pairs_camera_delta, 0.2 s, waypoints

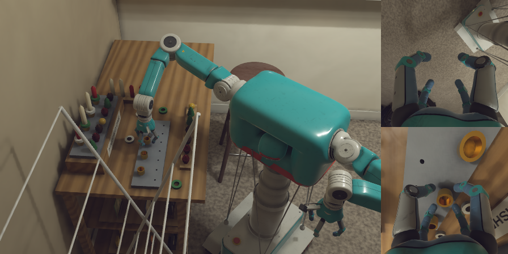R -197 54 1798, 0 72 69, -89 -31 32, 49, tips 0 -31 123, 32 0 123, 0 31 123, -31 0 123. L 436 323 1297, 1 72 70, -74 -46 49, 70, tips 0 42 123, 41 0 123, 0 -41 123, -42 0 123. Base. Camera 2100, 0 -72 -70

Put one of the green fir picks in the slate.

R: position x=+10 y=-11 z=-33 rotation rx=+0.0 ry=-0.4 rz=-0.3 thumb thumb_x=+0 thumb_y=+0 thumb_z=+0 index index_x=+0 index_y=+0 index_z=+0 middle middle_x=+0 middle_y=+1 middle_z=+0 ring ring_x=+0 ring_y=+0 ring_z=+0 | L: position x=+1 y=+0 z=+0 rotation rx=+0.0 ry=-0.3 rz=+0.4 grip=+1 thumb thumb_x=+0 thumb_y=+0 thumb_z=+0 index index_x=+0 index_y=+0 index_z=+0 middle middle_x=+0 middle_y=+0 middle_z=+0 ring ring_x=+0 ring_y=+0 ring_z=+0 | base forward=+0 left=+0 turn_left=-0.1
